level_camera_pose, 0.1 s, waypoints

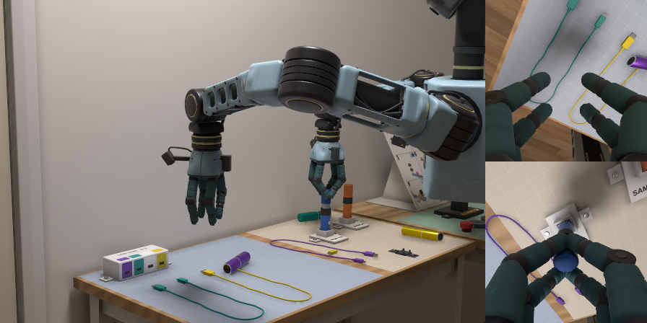R 221 411 1904, 0 100 0, 94 0 34, 0, tips 19 -4 131, 19 7 131, -19 4 131, -19 -7 131. L -68 365 1461, 0 100 0, 23 0 97, 29, tips 19 22 131, 19 -23 131, -19 -23 131, -19 23 131. Base. Camera 536, 0 17 99, 100 -1 0
R555603726500600500594500534000t500500500i500500500m500500500r500500500 L483591615500600500523500597029t500500500i500500500m500500500r500500500 B500500500

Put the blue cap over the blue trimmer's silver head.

R555606726500600500594500534000t500511495i500484492m500485492r500515492 L483591615500600501523499597030
